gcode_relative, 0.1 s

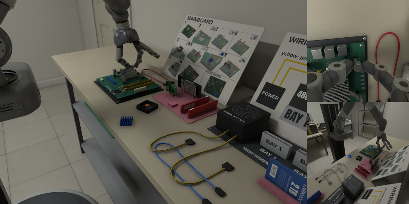R 598 226 60, 17 -2 -98, 98 -8 18, 15, tips 0 -20 176, 30 121 160, 0 17 178, -30 122 159. Camera 143 -760 434, 44 76 -47, 86 -51 -2

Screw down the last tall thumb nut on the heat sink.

G91 G1 X0.0 Y0.0 Z0.0 A0.1 B0.1 C1.2 S12.5
M100 (thumb) 0.0 -0.6 -0.9
M100 (index) 0.0 -1.3 1.5
M100 (ring) 0.0 -1.8 0.7
